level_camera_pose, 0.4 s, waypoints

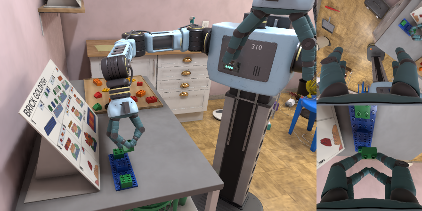R -69 403 551, 20 90 -38, 91 -2 42, 25, tips 19 -20 130, 19 21 131, -19 5 126, -19 -6 126. L 197 105 399, 0 100 0, -80 0 60, 112, tips 19 66 131, 19 -66 131, -19 -66 131, -19 66 131. Base. Camera 511, 2 45 89, 100 -4 0
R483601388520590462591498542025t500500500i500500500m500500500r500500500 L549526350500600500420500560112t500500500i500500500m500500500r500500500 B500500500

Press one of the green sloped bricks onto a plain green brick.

R483607371513590459595500531010t500521492i500468484m500486492r500515491
